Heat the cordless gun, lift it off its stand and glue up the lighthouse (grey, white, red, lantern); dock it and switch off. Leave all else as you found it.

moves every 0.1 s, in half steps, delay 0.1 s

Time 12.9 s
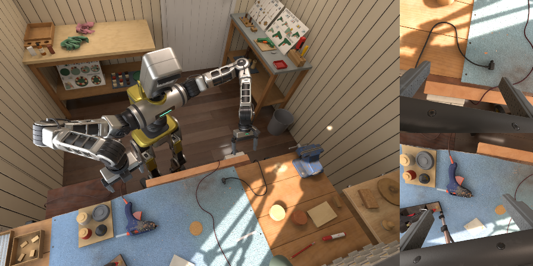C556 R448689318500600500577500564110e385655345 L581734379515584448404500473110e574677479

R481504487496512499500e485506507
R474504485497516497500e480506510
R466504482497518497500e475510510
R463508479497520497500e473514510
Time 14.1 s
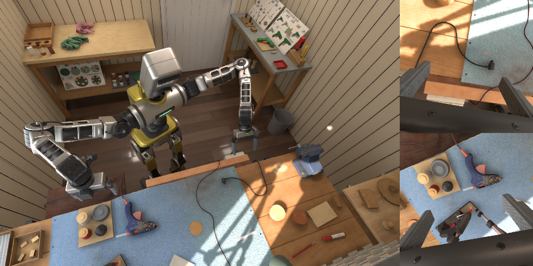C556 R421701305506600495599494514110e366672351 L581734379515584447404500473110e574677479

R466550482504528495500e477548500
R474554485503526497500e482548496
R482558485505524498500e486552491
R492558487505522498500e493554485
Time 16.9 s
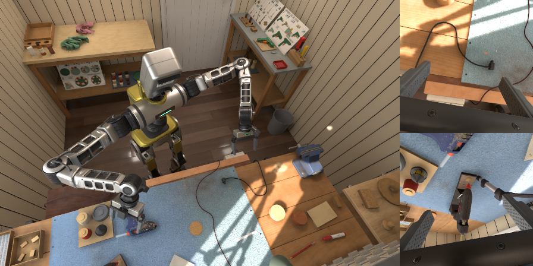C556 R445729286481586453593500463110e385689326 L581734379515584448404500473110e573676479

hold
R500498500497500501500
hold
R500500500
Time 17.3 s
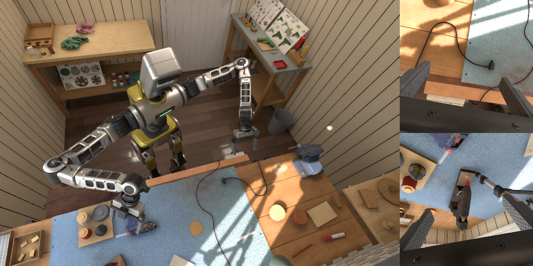C556 R445728285480585451593500462110e386688326 L581734379515584448404500473110e573676479

hold
R500500500500500500470
R494504487500504500500
R485508469502510501500
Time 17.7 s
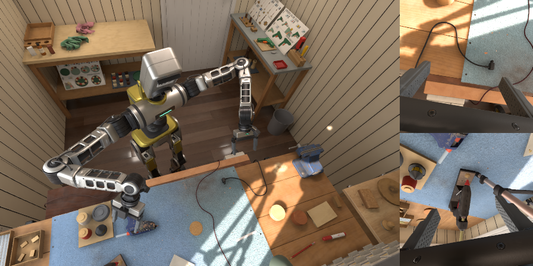C556 R445728285480585451593500462080e386688326 L581734379515584448404500473110e573676479

R473516448503516499500
R464522428503522499500
R454526419502526501500
R454526419499526502500
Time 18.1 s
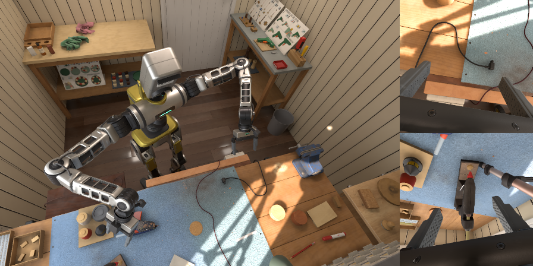C556 R438732272473586456586501449080e386689325 L581734379515584448404500473110e573676479

R452526418499526502500e522494491
R450526419500526500500e527496488
R449524421498526499500
R450526425498526499500
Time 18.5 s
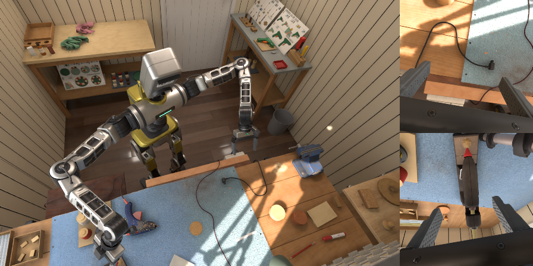C556 R427738254464586463574502433080e391689323 L581734379515584448404500473110e573676479

R458522439498522499500
R469516455496514501500
R483508475496508501500
hold
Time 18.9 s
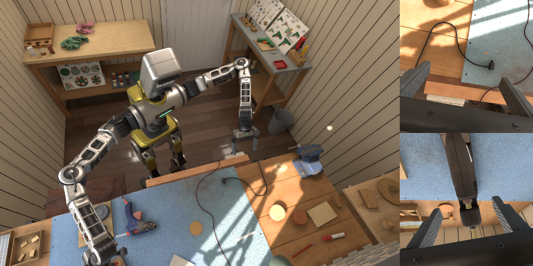C556 R418742242459585467563500423080e398691320 L581734379515584448404500473110e573676479

hold
hold
hold
R492514493500498500500
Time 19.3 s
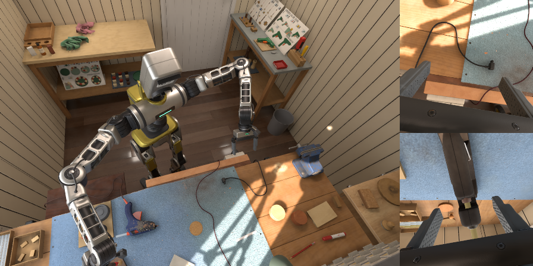C556 R418742242459585467563500422080e399691319 L581734379515584448404500473110e573676479

R485530488
R480538485
R480540485500498500500
R482538485
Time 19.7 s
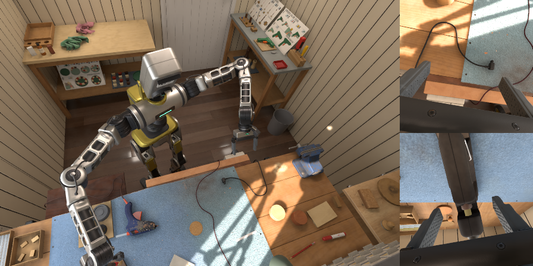C556 R414749239459585467564500423080e399693319 L581734379515584448404500473110e573676479

R484536486
R486532487
R489526490
R494514494
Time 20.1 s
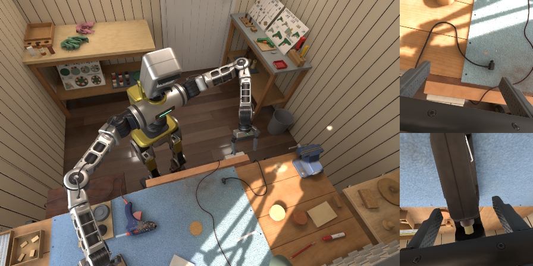C556 R411756236459585466564500423080e400696318 L581734379515584448404500473110e573676479

hold
hold
R500500500500500500460
R500500500500500500460
R500500500500500500460
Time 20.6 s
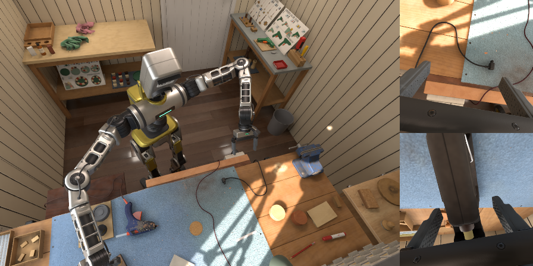C556 R410757236459585466564500423074e401697318 L581734379515584448404500473110e573676479

R500500500500500500460
R500500500500500500464
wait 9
R497490501
R496478505
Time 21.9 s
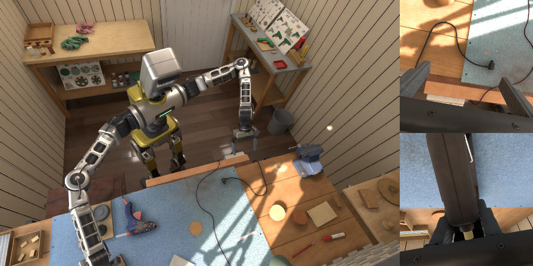C556 R410758236459585466564500423035e401697318 L581734379515584448404500473110e573676479

R493460508
R494444513
R497432520500504500500
R507432530500508500500
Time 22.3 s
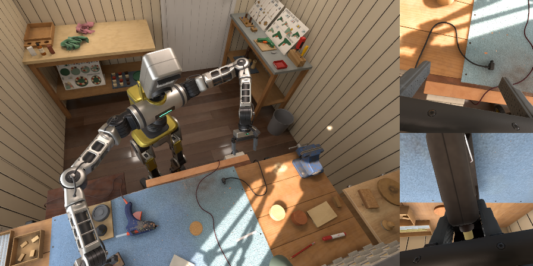C556 R409750238460585466564500423035e397695319 L581734379515584448404500473110e573676479

R529446544500518500500
R552462558501526498500e513476498
R564472567500528500500e520476496
R563476568499530502500
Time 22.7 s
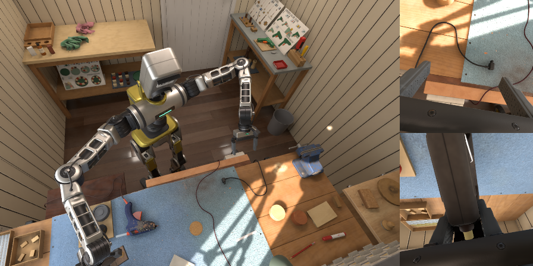C556 R415739247456586472554500416035e396690320 L581734379515584448404500473110e573676479

R563482568499532502500
R563484568499532502500
R565488569499532502500
R565492569500532500500
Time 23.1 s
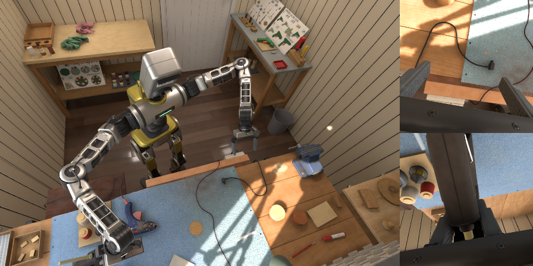C556 R428735262450585483532500405035e402687319 L581734379515584448404500473110e573676479

R565498569500534500500e544484496
R566500567500536500500e547478499
R564498567500536500500e547482499
R561500563500536500500e546482501
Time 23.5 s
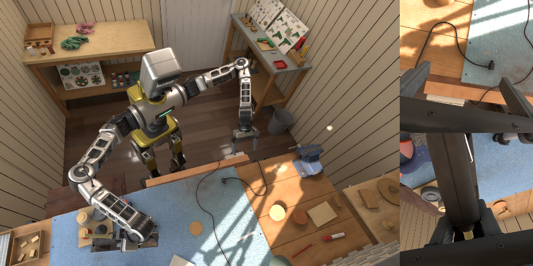C556 R443734276447585497507500400035e411684318 L581734379515584448404500473110e573676479

R556500559500538500500e542486502
R552500556500538500500e540492501
R549500553500538500500e537488504
R546500550500538500500e532488505
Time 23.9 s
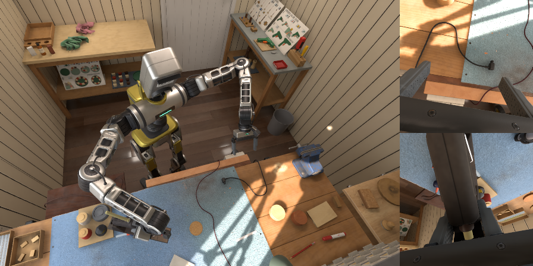C556 R455735289449585512478500402035e420681318 L581734379515584448404500473110e573676479

R545498547500536500500e528494503
R542498544500536500500e523500502
R539498539500536500500e519504500
R538500536502536501500e516504501
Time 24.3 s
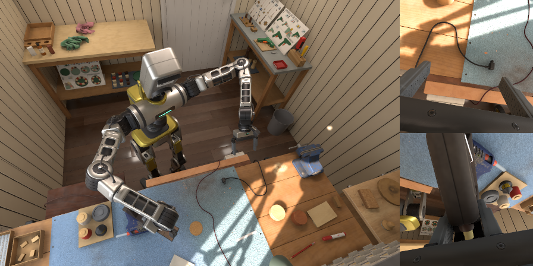C556 R465735299455585526451500413035e426680318 L581734379515584448404500473110e573676479

R535502533502536501500e516500501
R534502529502536501500e513504500
R536504525499536502500e513506500
R535506523499536502500e511506499
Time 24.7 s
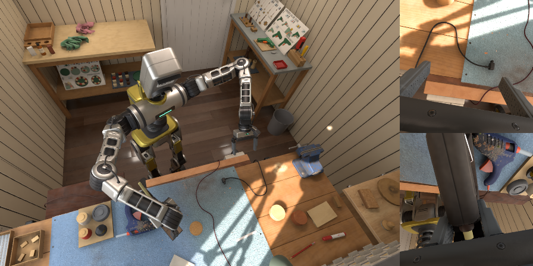C556 R474736307464585538428501430035e430681318 L581734379515584448404500473110e573676479

R535510521500538500500e507506498
R536514519500538500500
R536518517500536500500
R539520516500536500500
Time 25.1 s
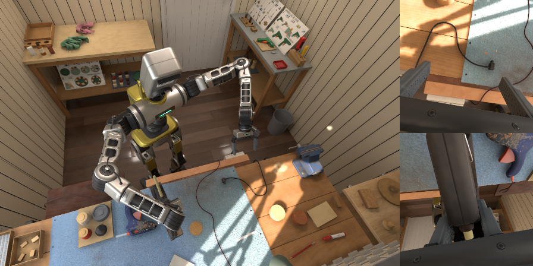C556 R482739311476585547411500454035e431682318 L581734379515584448404500473110e573676479

R540522514502536501500
R538524511502534501500
R532524507500528500500
R521520505500520500500
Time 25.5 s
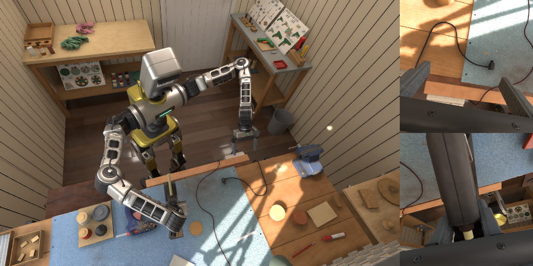C556 R490744314489585552402500480035e433685317 L581734379515584448404500473110e573676479

R511510504500510500500
hold
R500496500
hold
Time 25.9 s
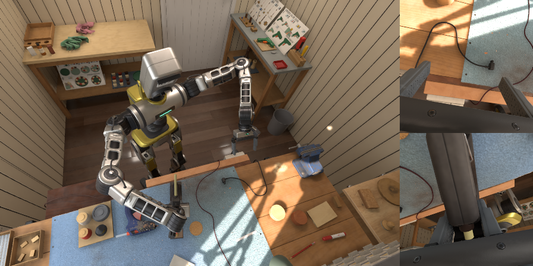C556 R494748315494585553401500490035e433687317 L581734379515584448404500473110e573676479

hold
hold
R500512500
R500526500
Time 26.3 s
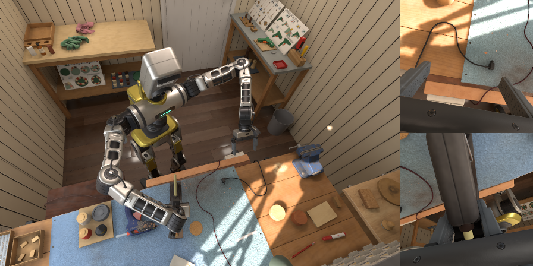C556 R494747315494585553401500490035e433687317 L581734379515584448404500473110e573676479

R500534500
R500532500501502498500
R500524500
R500514500
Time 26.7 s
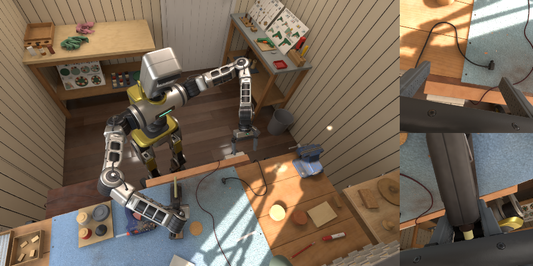C556 R494755315495585553400500490035e434690317 L581734379515584448404500473110e573676479

R500508500
R500506500
R500502500
R500502500
